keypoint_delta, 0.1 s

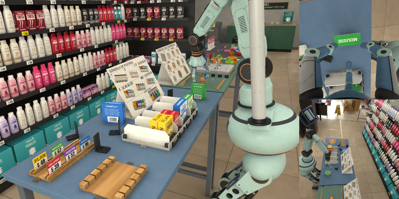R 283 416 1471, 12 97 20, 45 12 -88, 65, tips 0 -40 146, 35 20 147, -35 20 147. Base. Camera 565, -1 35 94, 100 3 0

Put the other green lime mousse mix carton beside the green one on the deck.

R513509525498497500505498515t500500500i499499499m499500500 B500500500
